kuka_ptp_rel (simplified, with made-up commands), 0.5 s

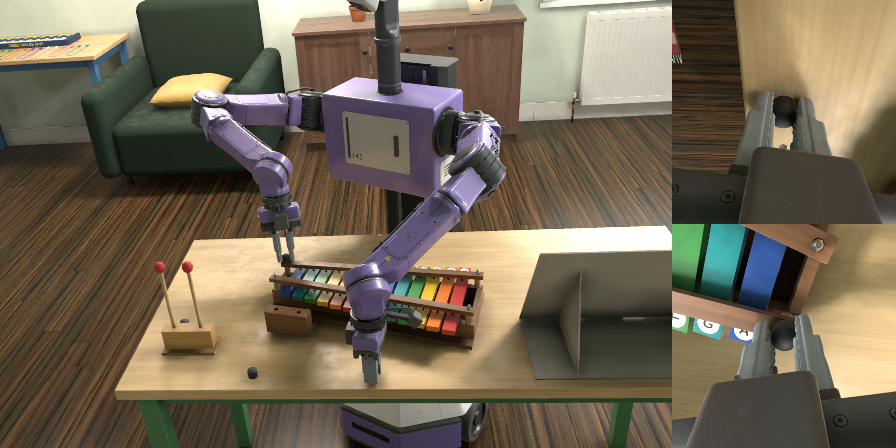R joints 107 37 71 114 -64 -79 52, 459 -63 101, 14 15 -98, 72 -70 0, 19. L joints 103 29 46 61 -37 -76 -27, 630 284 16, 0 0 -100, -93 -36 0, 19. Torso joints 657. Base. Camera 1467 859 913, -70 -53 -48, -57 82 -8

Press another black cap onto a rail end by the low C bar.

R: PTP_REL {A1 0.65, A2 0.12, A3 0.26, A4 0.15, A5 0.97, A6 -0.45, A7 0.02}
R: GRIP(32.0)
L: PTP_REL {A1 0.05, A2 0.07, A3 0.00, A4 0.11, A5 -0.04, A6 0.03, A7 0.03}
L: GRIP(0.1)
